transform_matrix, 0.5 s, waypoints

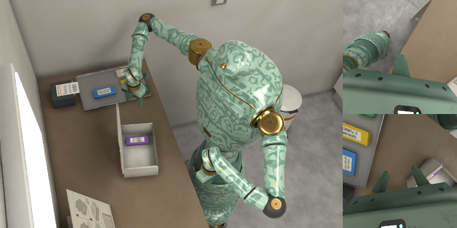R 347 -346 126, 1 1 -100, -40 92 0, 62. L 318 223 151, 1 9 -100, 100 0 1, 0. Base. Camera 936 701 1705, -36 -46 -81, -83 56 5
right matrix: -0.916 -0.402 0.012 0.347 -0.402 0.916 0.006 -0.346 -0.014 0.001 -1.000 0.126; gripper: 0.062
left matrix: -0.002 1.000 0.010 0.318 0.996 0.001 0.088 0.223 0.088 0.010 -0.996 0.151; gripper: 0.000
base: 0.000 0.000 0.000

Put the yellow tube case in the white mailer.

right matrix: -0.451 -0.893 0.007 0.322 -0.893 0.451 -0.001 -0.427 -0.003 -0.007 -1.000 0.112
left matrix: -0.003 1.000 0.010 0.318 0.996 0.002 0.088 0.223 0.088 0.010 -0.996 0.151
